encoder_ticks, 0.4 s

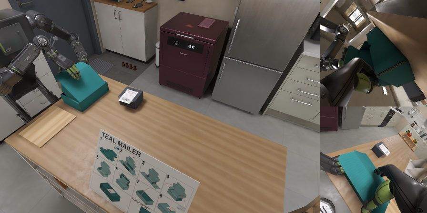R joints 70 11 -65 105 48 -100 57, 445 50 1029, -13 -4 -99, 93 36 -13, 96, tips 15 -13 123, 21 106 124, 4 106 125, -12 107 121, -28 104 102. L joints -6 46 -21 114 -17 12 -30, 477 181 959, 100 -7 1, 7 99 -10, 0, tips 15 -36 124, 21 -49 124, 4 -50 125, -13 -52 120, -28 -51 109. Torso joints 460. Base. Camera 1353 -508 1702, -32 63 -71, 88 47 3
2847,2172,1310,3237,2598,916,2699,96,15,-13,123,21,106,124,4,106,125,-12,107,121,-28,104,102,1977,2569,1808,3345,1856,2181,1708,0,15,-36,124,21,-49,124,4,-50,125,-13,-52,120,-28,-51,109,460,0,0,2048

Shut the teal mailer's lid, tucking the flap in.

2846,2172,1310,3236,2597,917,2698,96,14,-10,124,21,106,124,4,106,125,-12,107,121,-28,104,102,1978,2568,1807,3340,1858,2182,1710,3,16,-33,124,21,-53,124,3,-53,125,-13,-55,120,-29,-54,109,460,0,0,2048
